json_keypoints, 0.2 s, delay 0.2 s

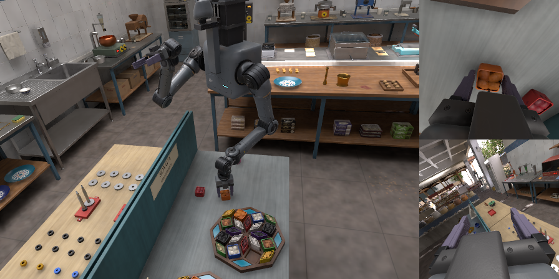R 502 -1 775, 95 30 -8, 27 -93 -26, 94. L 287 260 31, 0 0 -100, 86 -51 0, 61. Base. Camera 954 1166 1143, -46 -70 -55, -80 59 -8
{"right": {"points": [387.9, -37.4, 784.7, 486.4, 51.5, 790.4, 517.4, -54.0, 760.5]}, "left": {"points": [287.3, 260.4, 150.5, 322.4, 239.5, 30.6, 252.2, 280.8, 30.5]}, "base": [0.0, 0.0, 0.000]}

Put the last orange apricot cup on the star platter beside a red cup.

{"left": {"points": [287.2, 260.3, 153.0, 315.8, 243.3, 33.1, 258.7, 276.9, 33.0]}, "base": [0.0, -0.1, 0.000]}
